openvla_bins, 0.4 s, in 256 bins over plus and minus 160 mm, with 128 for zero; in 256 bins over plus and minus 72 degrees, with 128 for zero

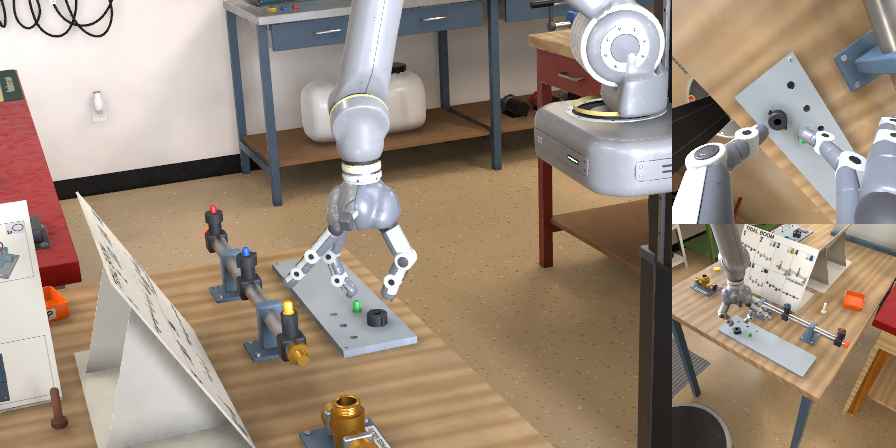R 52 96 1768, 7 95 32, -93 -6 35, 41, tips 0 -33 176, 30 122 159, 0 31 178, -30 125 157. Base. Camera 735, -7 -95 -32

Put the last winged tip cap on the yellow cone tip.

136 138 129 126 94 116 68 128 128 128 128 128 128 128 128 128 128 128 128 128 128 128
